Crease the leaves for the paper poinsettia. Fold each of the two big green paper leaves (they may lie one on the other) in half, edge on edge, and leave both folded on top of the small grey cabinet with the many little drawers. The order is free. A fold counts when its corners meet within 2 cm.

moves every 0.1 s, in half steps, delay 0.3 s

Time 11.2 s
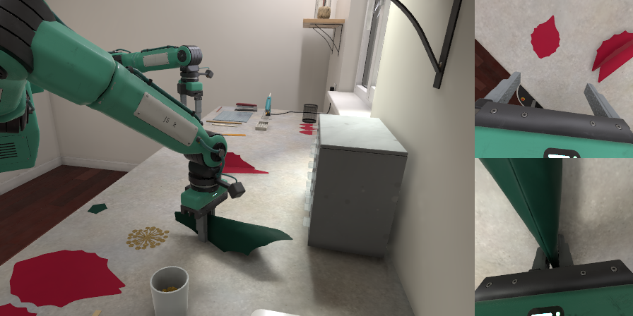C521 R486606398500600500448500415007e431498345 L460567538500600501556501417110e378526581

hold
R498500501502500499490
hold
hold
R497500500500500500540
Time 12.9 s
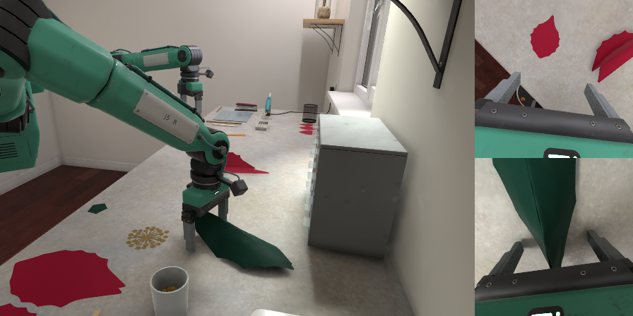C521 R487604398500600500448500415109e430497344 L460567538500600501556501417110e379526581

R510498490
R502498496
hold
hold
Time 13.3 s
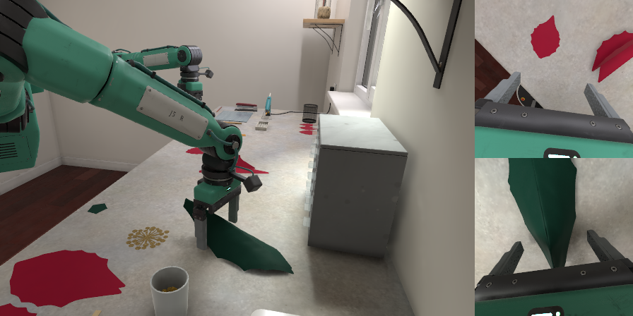C521 R494600394500600500448500415109e430499344 L460567538500600501556501417110e378526581

R514500489
R536504478e515518503
R545506470499502498500
R545508470
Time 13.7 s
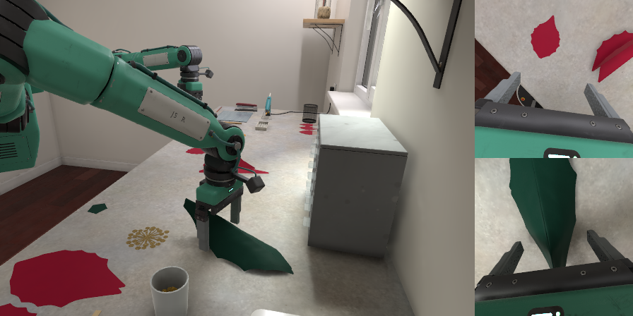C521 R495600393500600500448500415109e430499344 L460567538500600501556501417110e378526581

R539512475
R530516480
R521516484
R513514490
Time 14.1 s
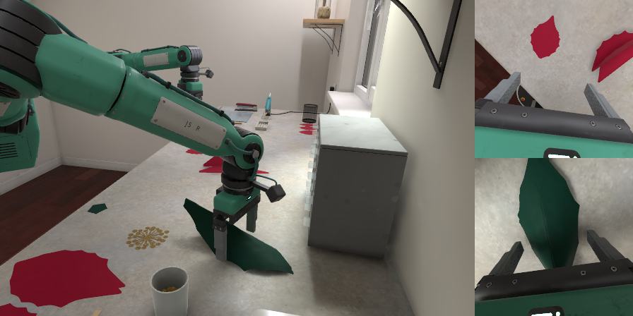C521 R505602387500600500447500415109e433503344 L460568538500600501556501417110e378526581

R505508496
R499500498
hold
R499500498502500499460
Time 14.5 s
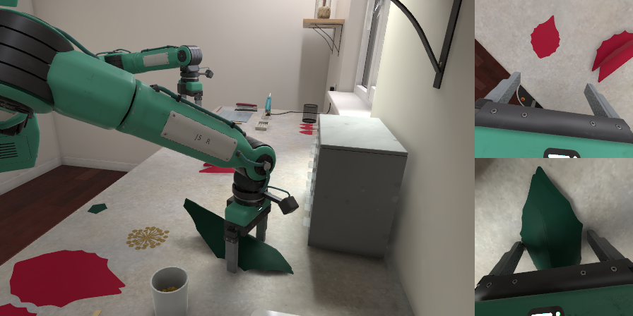C521 R510606385500600500447500415109e436508345 L460567538500600501556501417110e378526581

R499500498502500499460
R498500501502500499460
R498500501502500499490
R497500502502500499490
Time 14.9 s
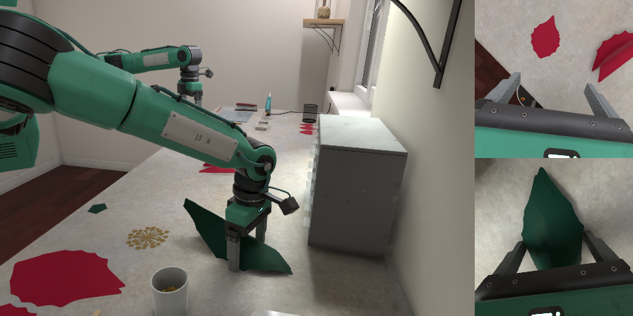C521 R510606384500600500447500415089e436508345 L460567538500600501556501417110e378526581

R496500501499500498490
R496500501502500499490
R497498502502500499490
R497500502502500499490
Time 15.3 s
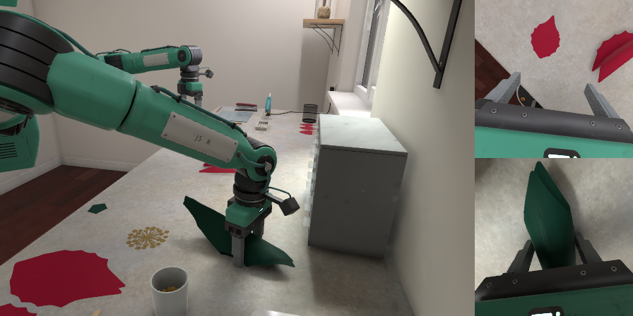C521 R510606384500600499447499415060e436509345 L460567538500600501556501417110e378526581

R498500501502500499490
R497500500502500499490
R498500501500500500490
R497500502500500500490
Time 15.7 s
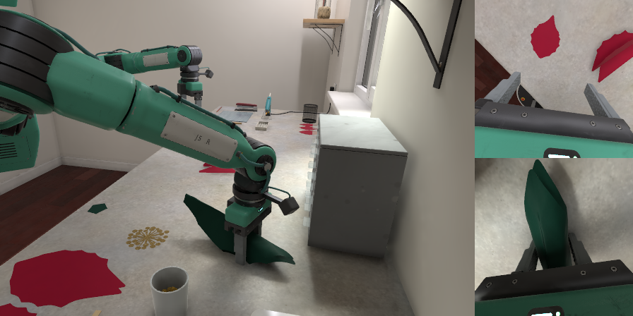C521 R510606384500600500447500415049e436508345 L460567538500600501556501417110e378526581

R497498502502500499490
R496498501502500499490
R496498501502500499490
R497500502502500499490
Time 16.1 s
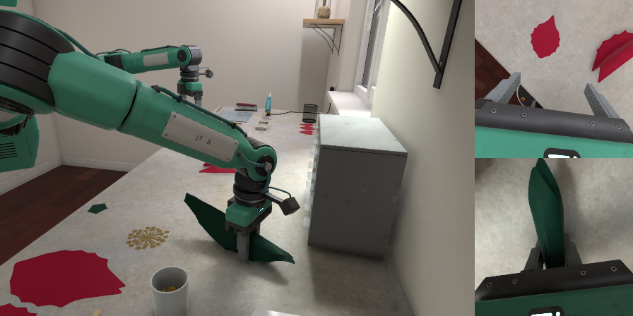C521 R510606384500600500447499415030e437509345 L460567538500600501556501417110e378526581

R497500502500500500490
R498500501500500500493
R498500501500500500494
hold
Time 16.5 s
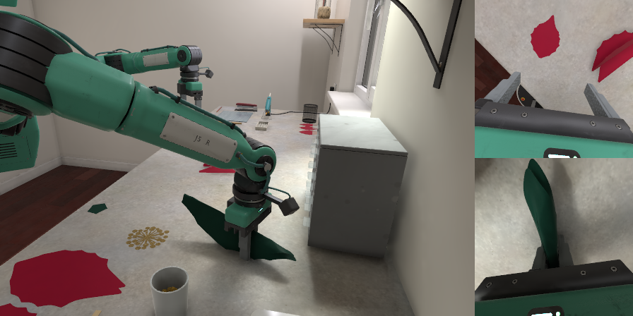C521 R510606384500600500447500415012e436509344 L460567538500600501556501417110e378526581

hold
hold
R498498501500500497490
hold
hold
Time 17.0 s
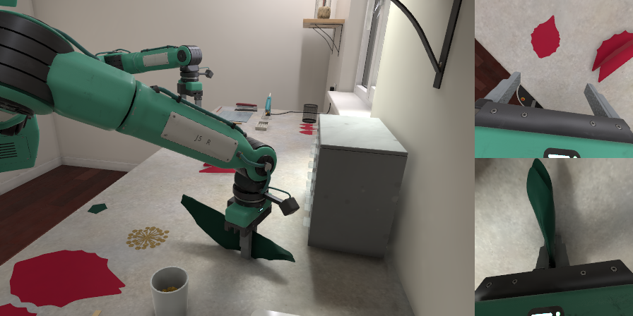C521 R510606384499600499447499415005e436509345 L460567538500600501556501417110e378526581

R497500502502500499521
hold
R496500498
hold
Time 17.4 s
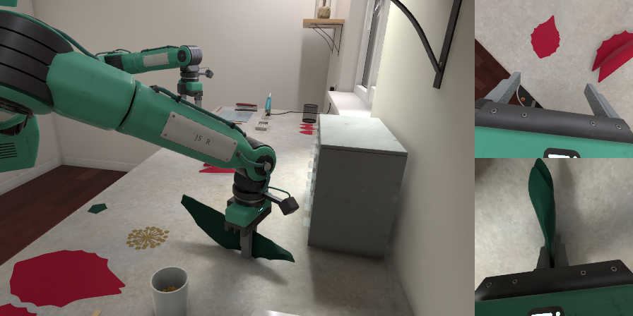C521 R510606384500600500447500415004e436508344 L460567538500600501556501417110e378526581

R495498496500500500540
R495490496498500501540
R496482498500500500534
R497482500
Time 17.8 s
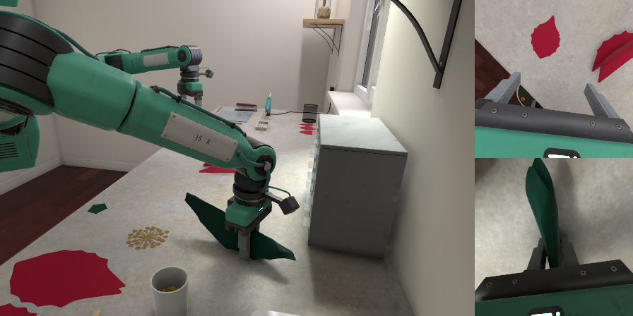C521 R510606385501600500447501415024e436509344 L460567538500600501556501417110e378526581

R496490501
hold
hold
hold
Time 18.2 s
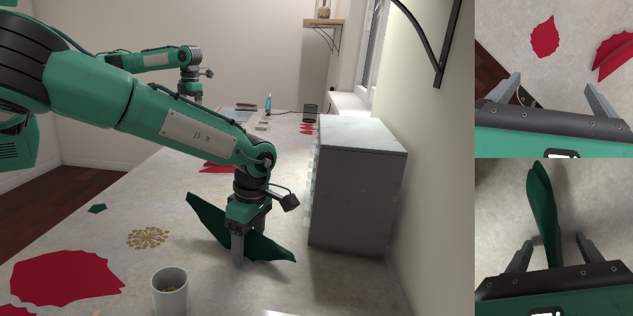C521 R510604384501600501447501415079e435508344 L460567538500600501556501417110e378526581

hold
R516494488
R535490476e521506517
R541490471
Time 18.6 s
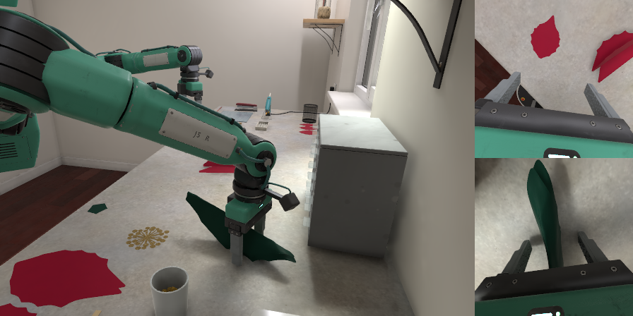C521 R510604384500600500447501415079e435508344 L460567538500600501556501417110e378526581

R539490472
R533492477
R524492482
R513494490
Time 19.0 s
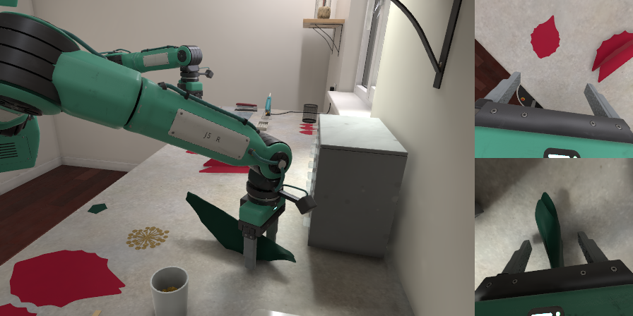C521 R517602380500600501447501415079e438509346 L460567538500600501556501417110e378526581

hold
R496496501499500498500
R496496501499500498460
R497496500500500500460
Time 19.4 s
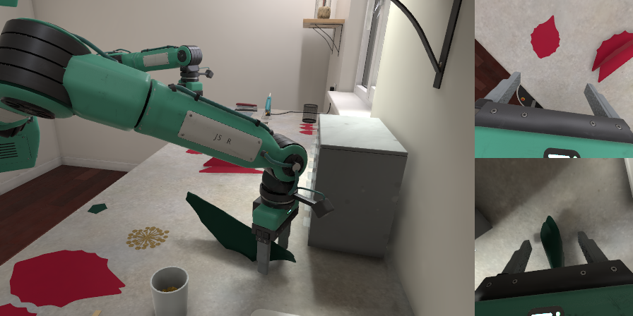C521 R522602377500600501447501415079e440510348 L460567538500600501556501417110e378526581

R497498500500500500460
R496496501500500500460
R496496501500500500461
hold
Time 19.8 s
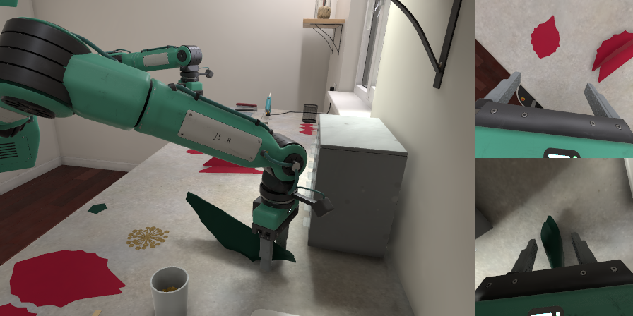C521 R522602377500600500447500415048e440510348 L460567538500600501556501417110e378526581

hold
hold
R496498501500500500523
hold
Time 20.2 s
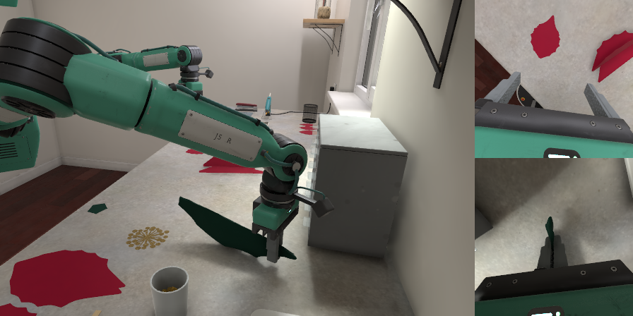C521 R522602377500600500447500415002e441510348 L460567538500600501556501417110e378526581

hold
hold
R496494498499500498540
R497490500499500498540
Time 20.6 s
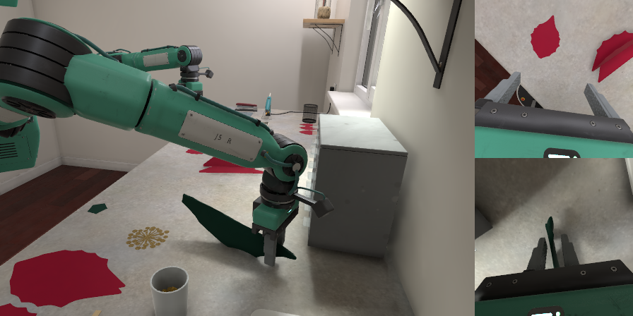C521 R522602377500600500447500415025e441510348 L460567538500600501556501417110e378526581

R497488500500500500539
hold
R496494501
hold
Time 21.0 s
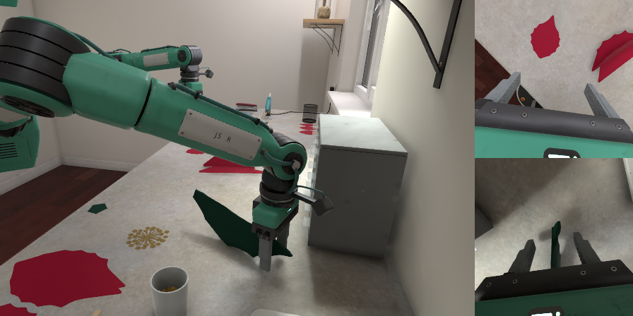C521 R522601377500600500447500415065e440510348 L460567538500600501556501417110e378526581

hold
hold
hold
hold
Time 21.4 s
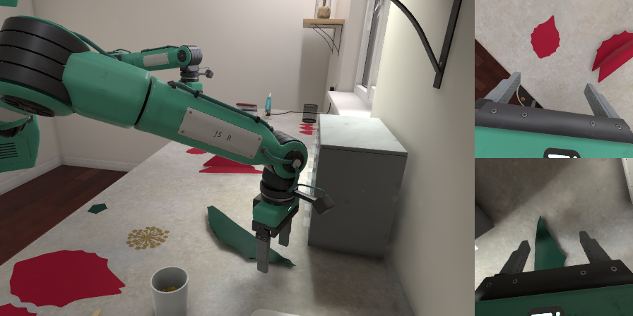C521 R522600377500600500447500415085e440510348 L460567538500600501556501417110e378526581

hold
R494496499
hold
hold
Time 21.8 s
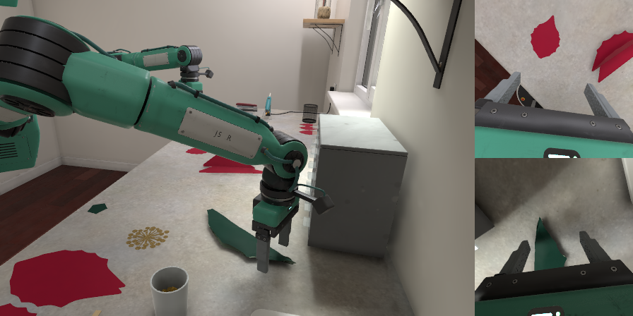C521 R522600377500600500447500415085e440510348 L460567538500600501556501417110e378526581

hold
hold
hold
hold
